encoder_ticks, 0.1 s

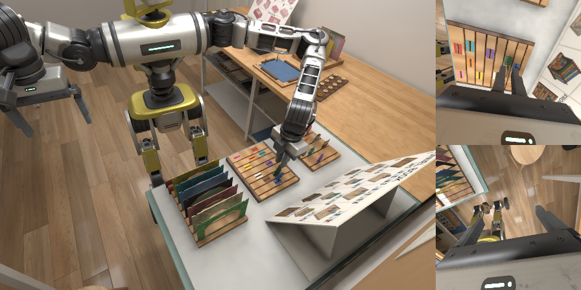R joints -6 119 29 126 -54 89 -135, 298 -286 340, 0 0 -100, 0 -100 0, 110. L joints 84 59 -98 103 84 -78 -38, 432 282 100, 0 0 -100, 99 13 0, 14. Torso joints 437. Base. Camera 795 -110 700, -62 27 -73, 38 92 2
1980,3398,2383,3484,1431,3065,514,110,3004,2720,933,3222,3005,1163,1621,14,437,0,0,2048

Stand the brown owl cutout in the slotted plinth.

1979,3400,2383,3484,1432,3064,514,110,3026,2761,951,3231,3026,1131,1584,14,437,0,0,2048
